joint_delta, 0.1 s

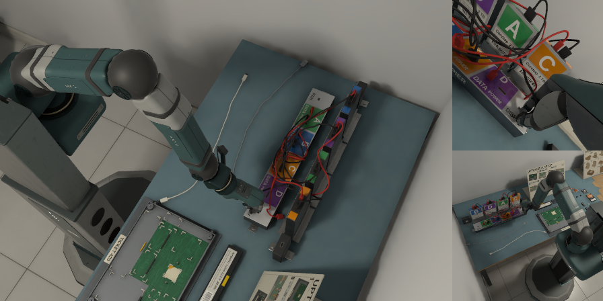R joints 84 58 110 -27 -1, 127 -535 60, 0 -4 -100, 11 -99 4, 0, tips 11 35 125, 17 52 126, 6 44 66. Torso joints 768. Base. Camera -303 -807 1431, 36 28 -89, 49 -87 -7

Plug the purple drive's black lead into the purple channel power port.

R500502500500500501t504513497i501491497m500500500 B500500500
